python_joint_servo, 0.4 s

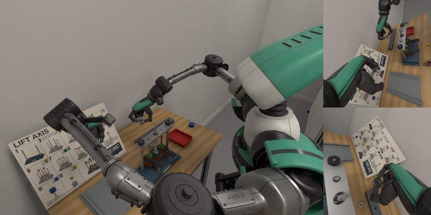R joints 120 50 -107 111 73 -59 51, 549 -123 978, 2 -1 -100, 96 28 1, 17, tips 17 25 106, 18 69 108, 6 45 62, -10 43 56, -22 41 51. L joints 118 40 -98 68 129 -73 -50, 602 159 1067, 2 -1 -100, -25 97 -1, 40, tips 15 -20 124, 24 -74 125, 7 -75 125, -10 -40 66, -21 -39 59. Torso joints 214. Base. Camera 273 554 1498, 22 -83 -51, -97 -26 1
right.servo_j([2.092, 0.881, -1.862, 1.943, 1.266, -1.030, 0.897])
right.gripper.move(0.017)
right.move_thumb(0.017, 0.025, 0.106)
right.move_index(0.018, 0.069, 0.108)
right.move_middle(0.006, 0.045, 0.062)
right.move_ring(-0.010, 0.043, 0.056)
right.move_little(-0.022, 0.041, 0.051)
left.servo_j([2.057, 0.703, -1.712, 1.182, 2.257, -1.280, -0.875])
left.gripper.move(0.040)
left.move_thumb(0.015, -0.020, 0.124)
left.move_index(0.024, -0.074, 0.125)
left.move_middle(0.007, -0.075, 0.125)
left.move_ring(-0.010, -0.040, 0.066)
left.move_little(-0.021, -0.039, 0.059)
torso.move(0.214)
base.move(0.000, 0.000, 0.000)

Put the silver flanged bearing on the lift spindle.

right.servo_j([2.194, 0.909, -1.725, 2.102, 1.464, -1.147, 0.805])
right.gripper.move(0.002)
right.move_thumb(0.018, 0.034, 0.103)
right.move_index(0.019, 0.060, 0.104)
left.servo_j([2.056, 0.703, -1.712, 1.183, 2.257, -1.279, -0.874])
